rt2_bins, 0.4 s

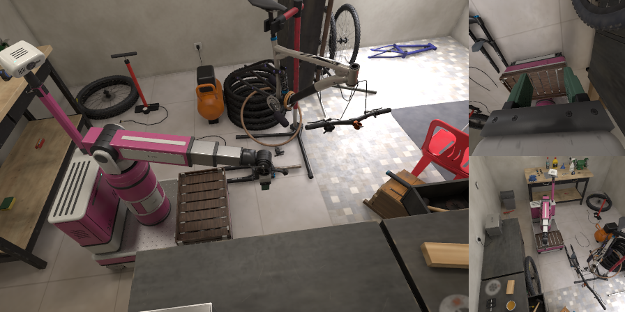R 643 -161 665, 1 0 -100, -2 -100 0, 56. Camera 519 -916 1775, -1 65 -76, 99 -10 -9

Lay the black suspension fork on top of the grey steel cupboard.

0 167 200 60 129 129 126 103
